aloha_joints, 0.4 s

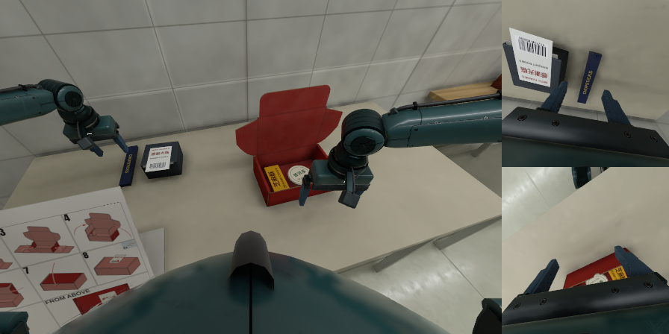R joints 105 48 -119 122 89 -69 73, 372 -183 153, 0 1 -100, 1 100 1, 104. L joints 95 56 -112 72 93 -63 30, 564 434 141, 19 5 -98, -24 97 0, 64. Torso joints 443. Base. Head 0 48. Camera 108 0 569, 67 0 -74, 0 -100 0
[1.655, 0.974, -1.960, 1.249, 1.620, -1.108, 0.519, 0.58, 1.837, 0.829, -2.084, 2.134, 1.556, -1.200, 1.269, 0.95, 0.443, 0.000, 0.000, 0.000, 0.000, 0.838]

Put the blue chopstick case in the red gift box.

[1.471, 0.852, -1.973, 0.981, 1.700, -0.951, 0.401, 0.58, 1.837, 0.830, -2.084, 2.135, 1.557, -1.200, 1.268, 0.95, 0.443, 0.000, 0.000, 0.000, -0.001, 0.838]
